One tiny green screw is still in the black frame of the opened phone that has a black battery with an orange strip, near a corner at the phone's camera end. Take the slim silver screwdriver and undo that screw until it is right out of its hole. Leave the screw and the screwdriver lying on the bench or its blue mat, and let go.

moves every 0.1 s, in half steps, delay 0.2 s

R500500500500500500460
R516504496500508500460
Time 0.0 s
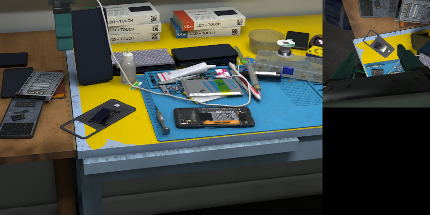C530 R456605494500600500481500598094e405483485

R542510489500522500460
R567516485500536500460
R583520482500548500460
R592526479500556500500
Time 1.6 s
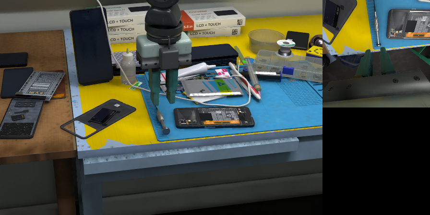C530 R504634483500600500597500523021e437527492

hold
hold
hold
R503510497
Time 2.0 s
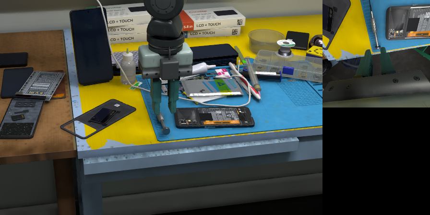C530 R504638483500600500598500520021e438532492

R504524496
R503534494
R503538494
R503538497
R501536499
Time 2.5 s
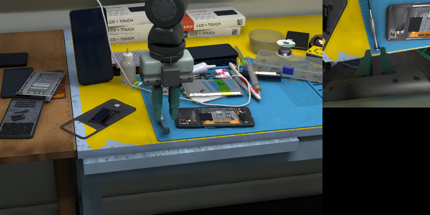C530 R505643482500600500598500520021e440537491

R501528499
R500518500
R500512500
R500504500
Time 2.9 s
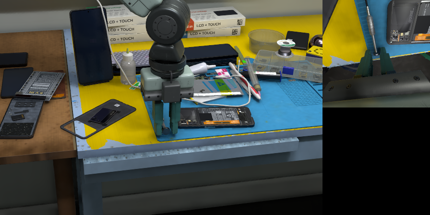C530 R506650481500600500598500520021e441542490

hold
R500498500500500500494
hold
hold
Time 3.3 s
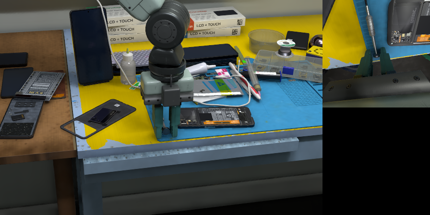C530 R505651481500600500598500520021e441543490

hold
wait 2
R499492501510504501500
R494484503523510503500
R492478503530510504500
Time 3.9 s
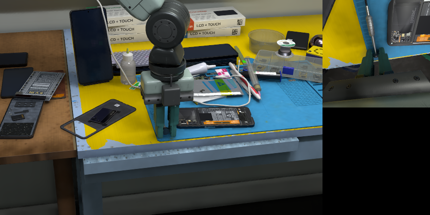C530 R505651482500600501598500520016e441543490

R490476504533510504500
R490474507535512504500
R487472507537512506500
R484474510537512503500
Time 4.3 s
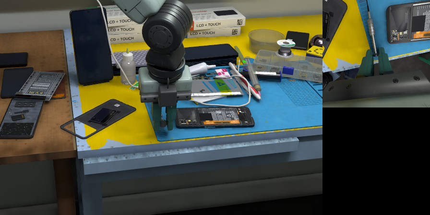C530 R503645483498596526599500510016e441538476

R486472511538516501500
R487474513537516500500
R484474513537518500500
R486476514535518499500
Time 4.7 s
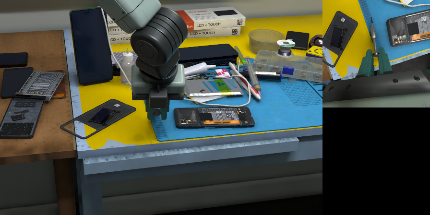C530 R500639485501586552600499500016e440534463

R487478516534516497500
R489482514531516497500
R490484513528514497500
R494490508518508499500
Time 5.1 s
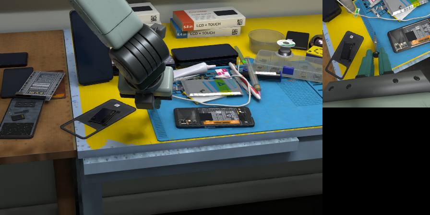C530 R498635488509572569599499488016e437533454

hold
hold
hold
R500500500500500500492
R500500500500500500492
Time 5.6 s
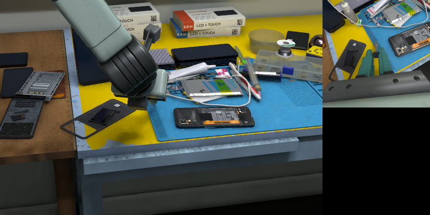C530 R497633489513564576599500483016e436534447

R500500500500500500492
hold
R500494500497504506500
R500484503493512516500
R504474507487522524500
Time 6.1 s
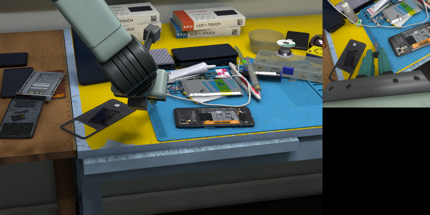C530 R497633489513564575598500483015e436533448

R508466506482530532500
R511462503476536538500
R514460497472542540500
R520462492467550541500
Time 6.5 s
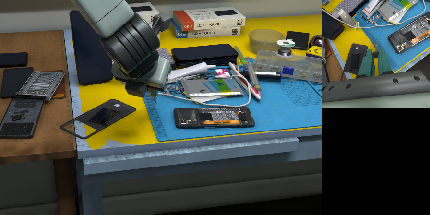C530 R498627490512575566592517465015e435523459

R525464489466556540500
R525472489463560537500
R525478489462564532500
R525488492462564527500
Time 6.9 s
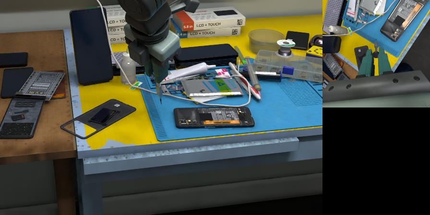C530 R502620489508589545569528433015e434517474

R524496496465562521500
R520500503466552514500
R513506507469534508500
R507510507476518504500
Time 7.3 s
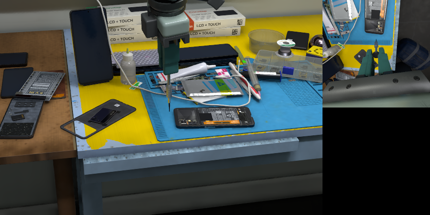C530 R507617487502599514521513403015e435523495

R504510501
R503508497499502501500
hold
hold
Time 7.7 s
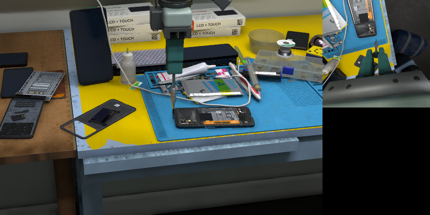C530 R509618488501600499510499400015e435527501

hold
R511500503500504500500
R523502506500506500500
R521506504500506500500
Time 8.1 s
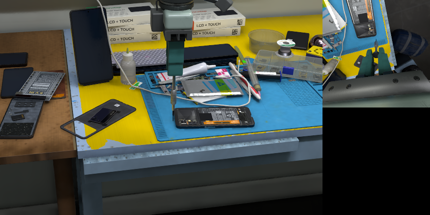C530 R510619488500600500508500400015e436529500

R513508501500506500500
R506508500
R501508501500502500500
R501506501
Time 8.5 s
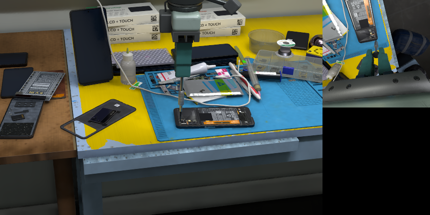C530 R513620488500600500505500400015e437533499

R500506500
R500504500
hold
hold
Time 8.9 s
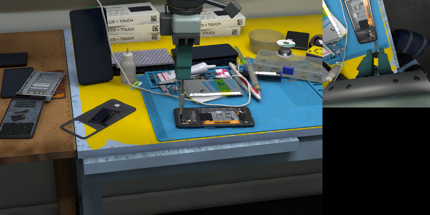C530 R513621488500600500504500400015e438534499

hold
R500496500
R500492500
R499492501
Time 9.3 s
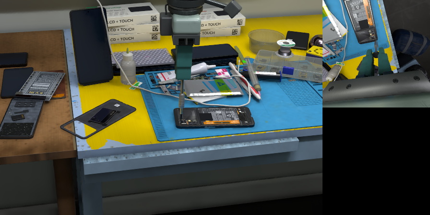C530 R513621488500600500504500400015e438534499

hold
R499502501
R500504500
R500506500
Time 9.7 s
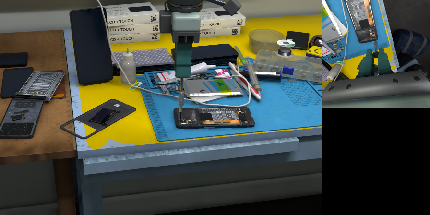C530 R513620489500600500504500400015e437533499

R500506500
hold
hold
hold
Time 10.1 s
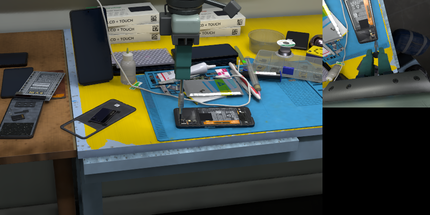C530 R513621489500600500504500400015e437534499

R500500500
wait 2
R500502500500492500500
R500502500500454500500
R500502500500412500500
R501502499500392500500
R501502499500388500500
R500502500500386500500
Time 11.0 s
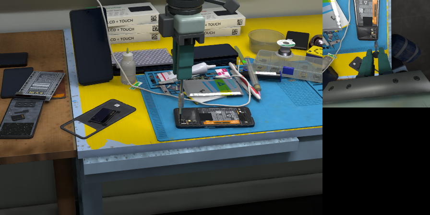C530 R513621489500600500537500407015e438533498

R500502500500386500500
R501502499501388501500
R501502499501390501500
R501502501500386500500
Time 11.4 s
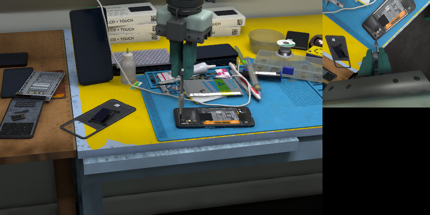C530 R513622489500600499597500475015e438531492

R501502501500386500500
R500502503500388500500
R499502499501388499500
R497502500501388499500
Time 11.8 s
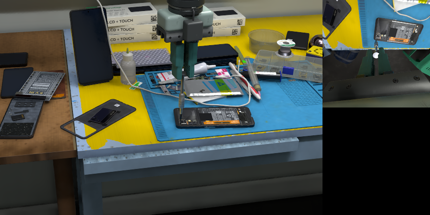C530 R513622489500600499589501547015e439531489

R500502500500390500500
R500502503499390501500
R501502499501386501500
R500502500501386501500
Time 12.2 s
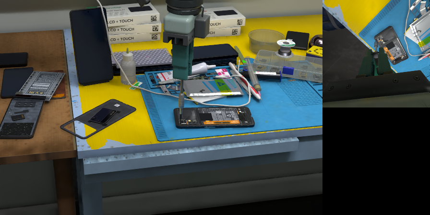C530 R513622489500600499516501599015e439529484

R497502500500386500500
R500502500500388500500
R500502497501388501500
R499502499500388500500
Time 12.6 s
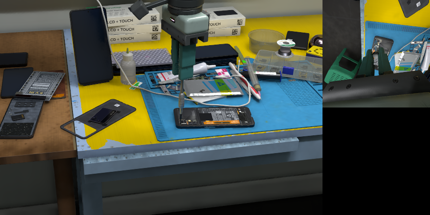C530 R513622489500600499436501577015e439530479

R500502500500386500500
R500502500500388500500
R500502500500386500500
R500502500500388500500
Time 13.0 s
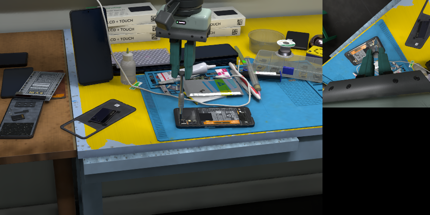C530 R513622489500600500400500504015e440531474

R500502500500386500500
R500502497501390499500
R500502497501396499500
R500502500500434500500
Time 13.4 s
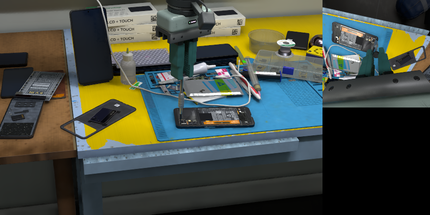C530 R513622489500600499430499429015e440532470

hold
R501502501500496500500
R500502500
hold
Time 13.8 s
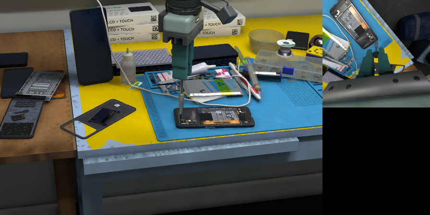C530 R513622489500600499463500407015e440533469

R499500501
R499488501
R499478501500508500500
R500480500500548500500
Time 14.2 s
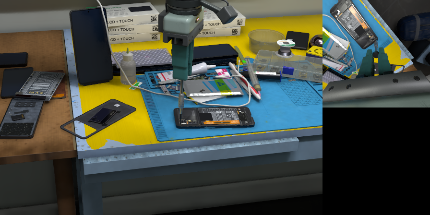C530 R513622489500600500463500407015e440532469

R501492501500590500500
R501498501500608500500
R500500500500612500500
R500500500500612500500
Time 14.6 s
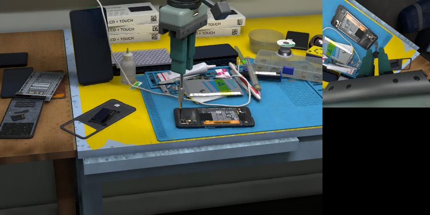C530 R513618489500600500435500424015e439530471

R500500500500612500500
R503498500500614500500
R501498499500610500500
R500500500500612500500
